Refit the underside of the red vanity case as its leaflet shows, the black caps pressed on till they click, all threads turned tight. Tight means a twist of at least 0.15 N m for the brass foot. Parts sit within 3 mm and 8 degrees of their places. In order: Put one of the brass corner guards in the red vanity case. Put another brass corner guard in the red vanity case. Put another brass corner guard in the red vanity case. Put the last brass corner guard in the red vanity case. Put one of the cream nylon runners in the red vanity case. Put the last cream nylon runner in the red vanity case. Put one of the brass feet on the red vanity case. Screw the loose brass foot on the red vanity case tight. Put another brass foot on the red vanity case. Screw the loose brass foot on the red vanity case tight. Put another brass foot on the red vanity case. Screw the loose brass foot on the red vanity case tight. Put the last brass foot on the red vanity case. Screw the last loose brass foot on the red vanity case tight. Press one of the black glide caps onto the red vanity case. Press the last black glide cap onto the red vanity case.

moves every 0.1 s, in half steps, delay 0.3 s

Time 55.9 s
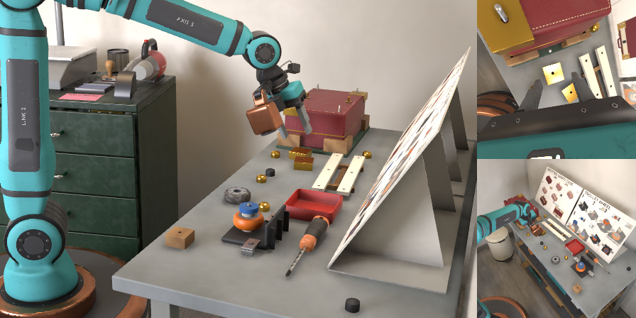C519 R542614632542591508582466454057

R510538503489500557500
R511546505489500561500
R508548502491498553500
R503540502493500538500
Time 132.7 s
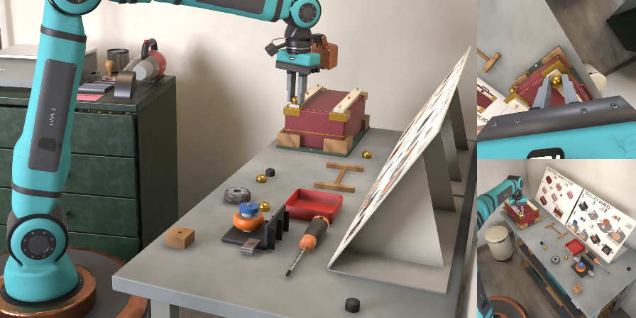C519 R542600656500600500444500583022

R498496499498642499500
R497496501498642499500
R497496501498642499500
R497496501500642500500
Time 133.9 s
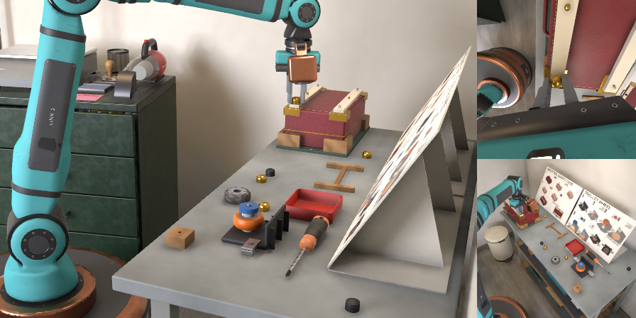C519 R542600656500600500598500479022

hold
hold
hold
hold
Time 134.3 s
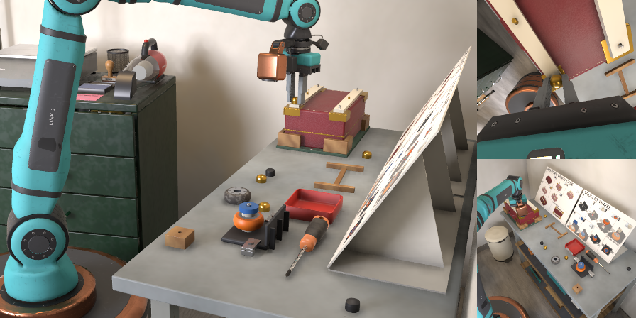C519 R542600656500600500574500433022

R497494501500500500510
hold
hold
R497498498
R497498498500492500500
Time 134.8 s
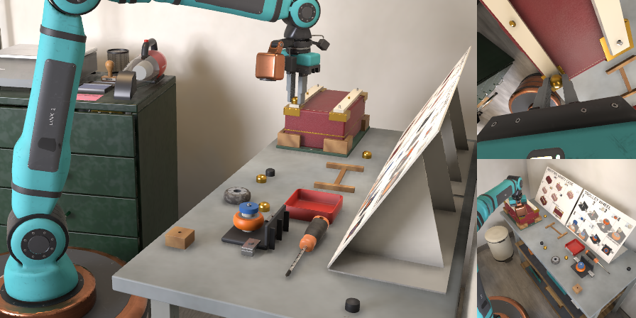C519 R542600656500600500574499433032

R497500498500478500500
R497498501500448500500
R497498501500412500500
R497498501500382500500
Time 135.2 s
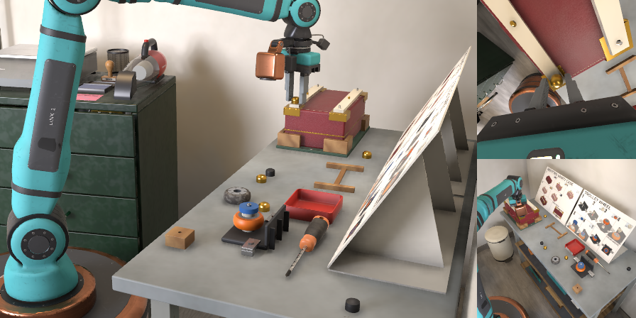C519 R542599656500600500575500434032

R497498501500366500500
R498498499500360500500
R498496499500360500500
R497496501500358500500
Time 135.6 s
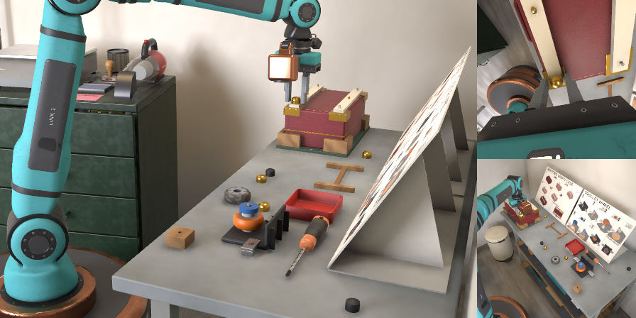C519 R542600656500600500599500486032

R497496501500358500500
R497498501501358498500
R497498501501360498500
R497498498501360498500
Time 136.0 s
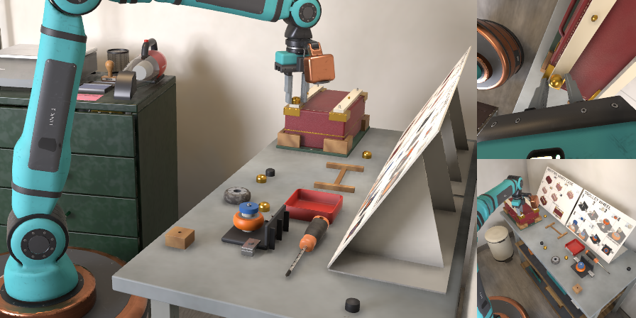C519 R542599656500600500580501560032

R496496500500360500500
R498496499500358500500
R497496501500358500500
R498498499500358500500
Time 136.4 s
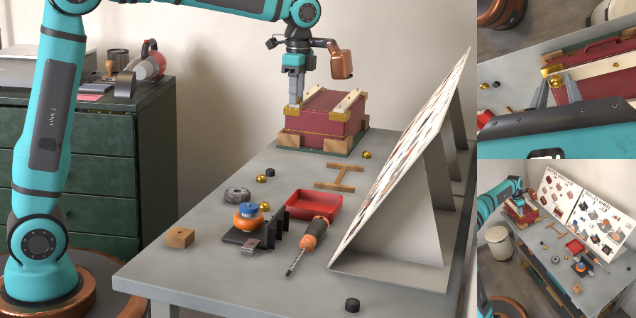C519 R542600656500600500514500599032

R497498501502358501500
R497498501502358501500
R497498501502360501500
R498496499500360500500
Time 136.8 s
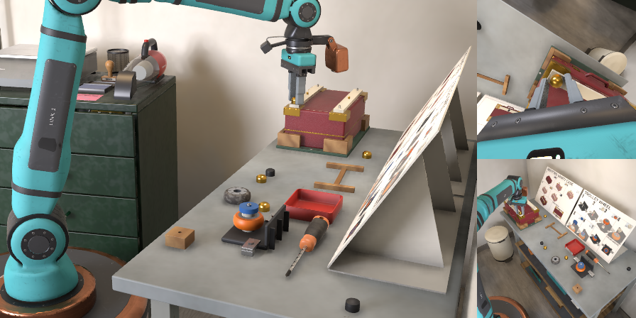C519 R542600656500600499447501585032

R498496499500360500500
R498496499500358500500
R497498501500358500500
R497498501502358501500
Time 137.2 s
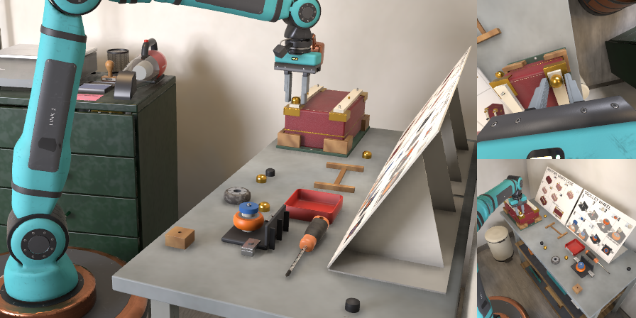C519 R542600656500600500401500512032

R497498501500358500500
R498496499500360500500
R498496499500360500500
R497496501500382500500
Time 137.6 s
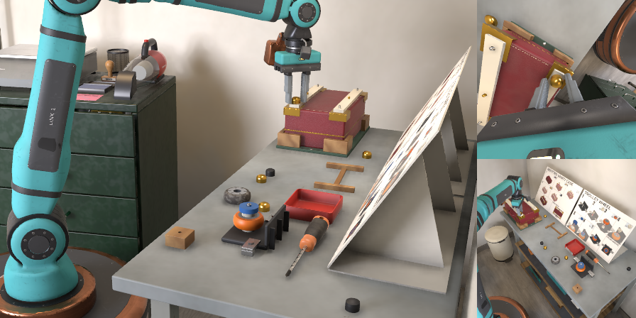C519 R542600656500600500416500446032

R497498501500424500500
hold
hold
hold
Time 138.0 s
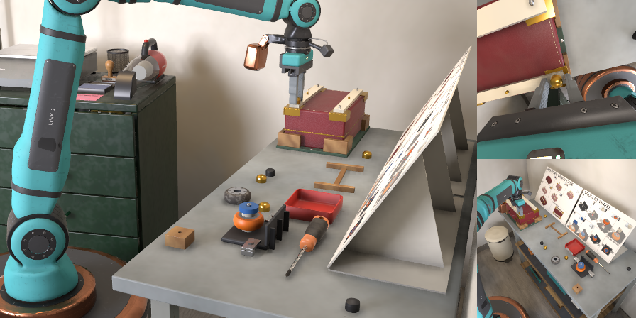C519 R542600656500600500478501402032

hold
R497496501500500500468
hold
hold
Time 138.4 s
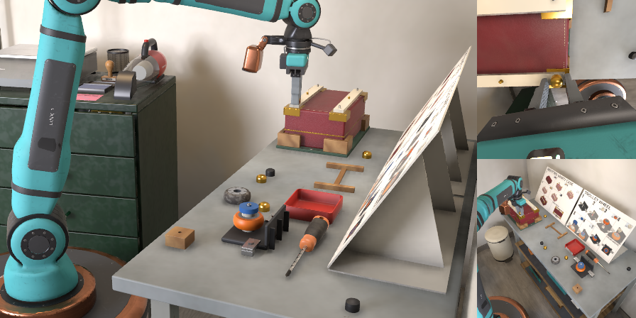C519 R542600656500600500483500402032

hold
R497496501500502500500
R497496501500516500500
R498496499500536500500
R498496499500570500500
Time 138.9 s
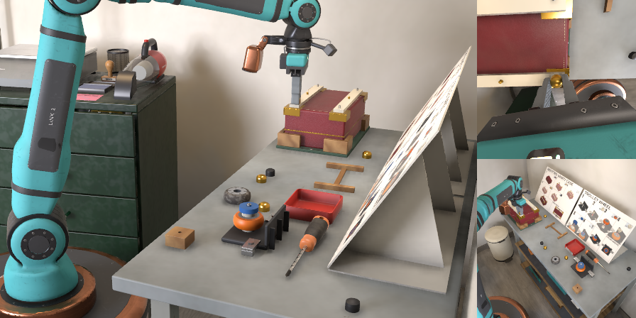C519 R542600656500600500482500402023

R497496501500602500500
R497496501500624500500
R497496501500632500500
R497496501500636500500
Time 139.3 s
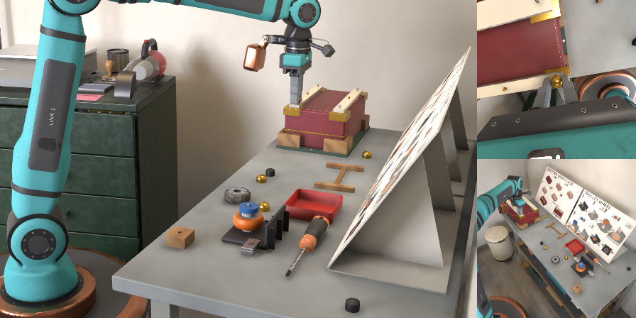C519 R542600656500600500445500416023

R497496501500636500500
R497496501500638500500
R497496501500638500500
R497496501500638500500
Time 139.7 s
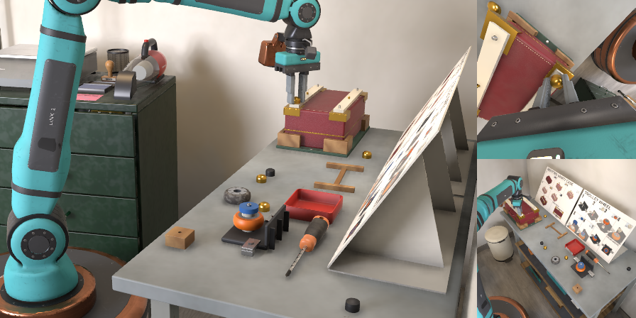C519 R542600656500600500405500468023

R497496501500638500500
R497496501500638500500
R497496501500638500500
R497496501500638500500
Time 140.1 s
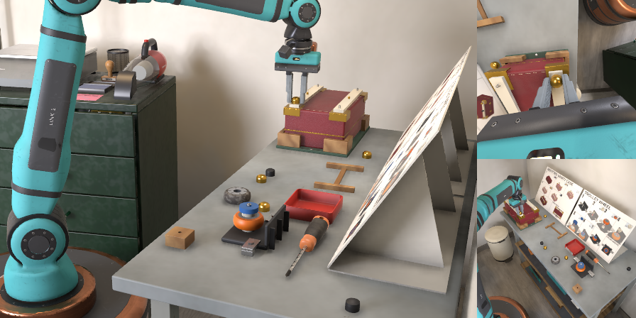C519 R542600656500600500410500543023

R497496501500638500500
R497496501500638500500
R498496499500636500500
R498496499500636500500
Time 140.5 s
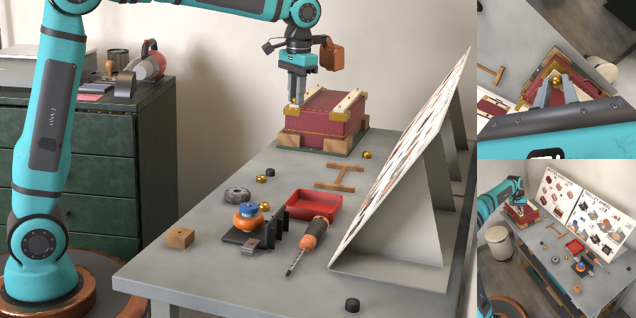C519 R542600656500600500474500597023

R498496499498638499500
R497496501498638499500
R497496501498634499500
R497496501498616499500
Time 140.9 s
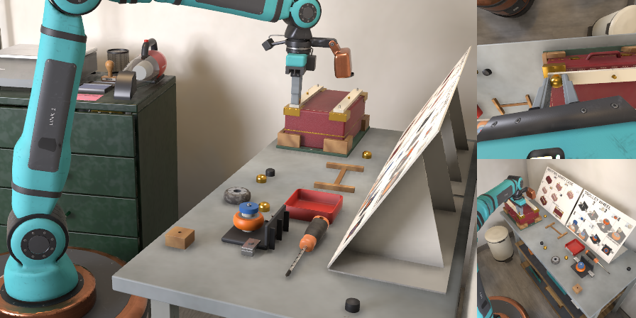C519 R542600656500600500548500588023

R497496501500598500500
R497496501500582500500
R498496499500576500500
R498496499500572500500
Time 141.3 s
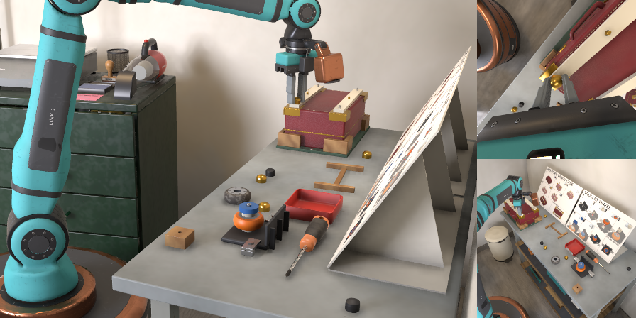C519 R542600656500600500591500541023

R498496499500572500500
R497496501500572500500
R497496501500570500500
R497496501500550500500
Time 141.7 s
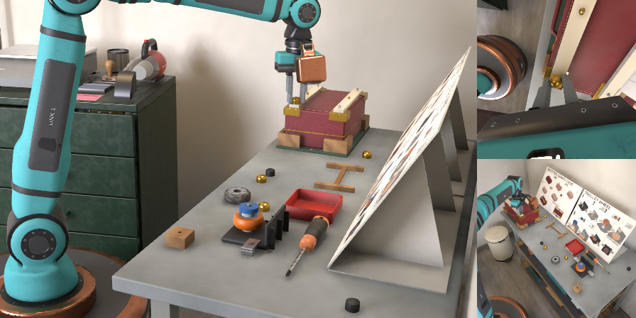C519 R542600656500600500600500502023

R497496501500530500500
hold
R497496498500504500500
hold
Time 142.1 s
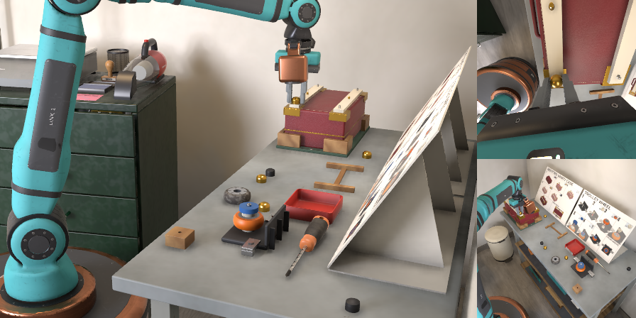C519 R542600656500600500597500476023

hold
R497496498500516500500
R497496498500532500500
R497496501500548500500
R497496501500556500500
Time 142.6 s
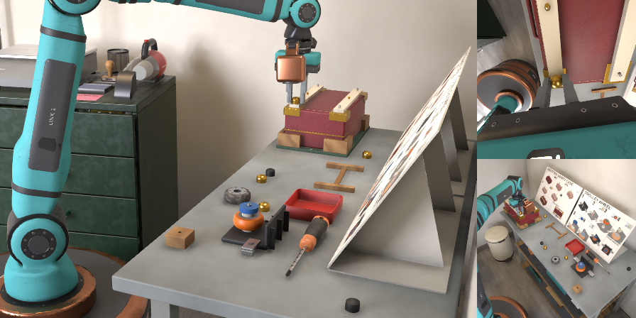C519 R542600656500600500596500472023

R497496501500560500500
R497496501500560500500
R497498501500500500500
hold
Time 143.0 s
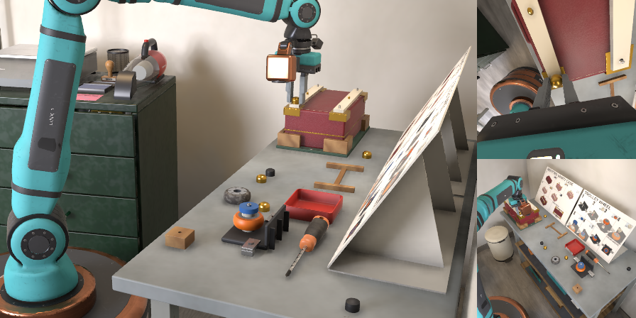C519 R542600656500600500585500448022

hold
hold
hold
R497498501500500500500
